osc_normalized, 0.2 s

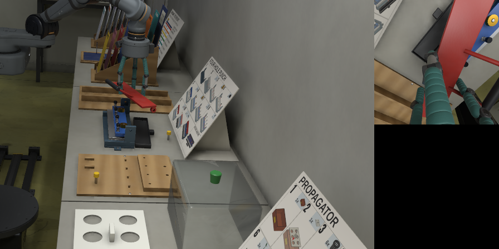R 575 -289 127, 1 1 -100, -15 -99 -1, 81. Base. Camera 386 -2219 742, 20 91 -35, 98 -17 12

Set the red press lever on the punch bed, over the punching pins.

[-0.059, -0.155, -0.010, -0.001, 0.002, -0.228, -0.12, 0.000, 0.000, 0.000]
